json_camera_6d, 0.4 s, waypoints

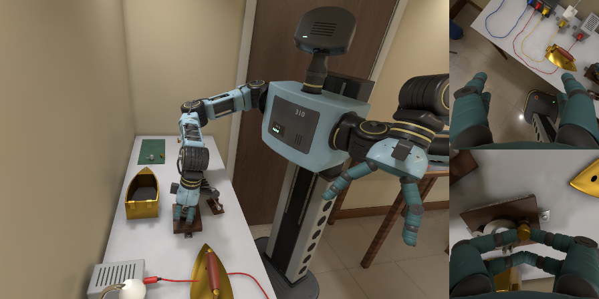R -129 216 744, -22 87 45, 0 46 -89, 10, tips 19 -13 107, 19 13 108, -19 4 106, -19 -4 106. L 251 111 415, -40 91 14, -73 -41 55, 112, tips 19 66 131, 19 -66 131, -19 -66 131, -19 66 131. Base. Camera 583, 10 -88 -46
{"right": {"position": [-0.129, 0.216, 0.744], "rotation": [0.976, 0.196, 0.096, -0.004, 0.457, -0.890], "gripper": 0.010, "thumb": [0.019, -0.013, 0.107], "index": [0.019, 0.013, 0.108], "middle": [-0.019, 0.004, 0.106], "ring": [-0.019, -0.004, 0.106]}, "left": {"position": [0.251, 0.111, 0.415], "rotation": [-0.555, -0.119, -0.823, -0.729, -0.406, 0.551], "gripper": 0.112, "thumb": [0.019, 0.066, 0.131], "index": [0.019, -0.066, 0.131], "middle": [-0.019, -0.066, 0.131], "ring": [-0.019, 0.066, 0.131]}, "base": [0.000, 0.000, 0.000]}

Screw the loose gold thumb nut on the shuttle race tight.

{"right": {"position": [-0.123, 0.209, 0.755], "rotation": [0.779, 0.454, -0.433, -0.596, 0.323, -0.735], "gripper": 0.000, "thumb": [0.019, 0.005, 0.091], "index": [0.019, -0.012, 0.079], "middle": [-0.019, -0.018, 0.079], "ring": [-0.019, 0.018, 0.078]}, "left": {"position": [0.252, 0.112, 0.415], "rotation": [-0.555, -0.119, -0.824, -0.729, -0.407, 0.550], "gripper": 0.112, "thumb": [0.019, 0.066, 0.131], "index": [0.019, -0.066, 0.131], "middle": [-0.019, -0.066, 0.131], "ring": [-0.019, 0.066, 0.131]}, "base": [0.000, 0.000, 0.000]}
